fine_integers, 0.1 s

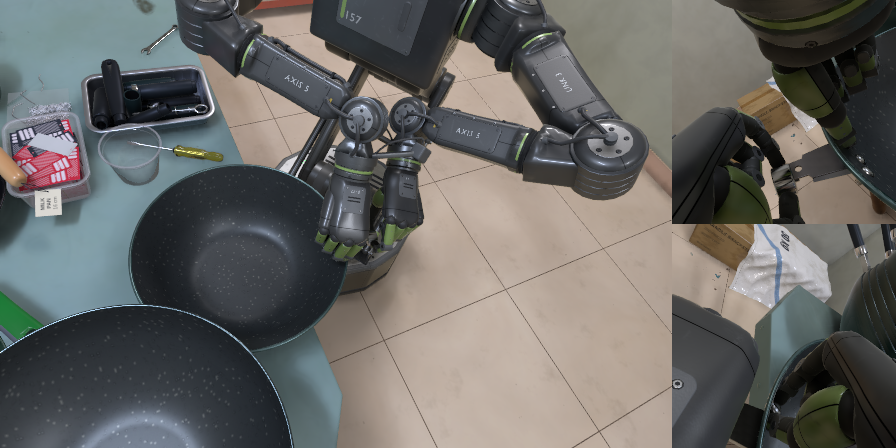R 478 160 104, 10 -10 -99, 85 52 4, 0, tips 14 35 124, 16 58 126, 6 43 70, -10 40 62, -21 39 56. L 421 197 85, 39 -9 -92, -74 -62 -26, 12, tips 17 -28 107, 18 -65 108, 6 -45 64, -10 -43 56, -22 -42 51. Camera 849 244 750, -53 -15 -83, -48 86 16
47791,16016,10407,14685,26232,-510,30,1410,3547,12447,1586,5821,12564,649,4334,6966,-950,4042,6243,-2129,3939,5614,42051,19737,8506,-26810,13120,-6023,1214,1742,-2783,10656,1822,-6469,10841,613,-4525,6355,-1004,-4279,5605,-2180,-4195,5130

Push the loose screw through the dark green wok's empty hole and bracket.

47749,16015,10483,14835,26245,-589,0,1574,3942,12304,1652,5403,12438,643,4323,6941,-957,4004,6253,-2096,3935,5685,42052,19731,8532,-26799,13123,-6031,0,1673,-2960,10577,1900,-5944,10612,615,-4523,6364,-1041,-4323,5627,-2203,-4189,5163
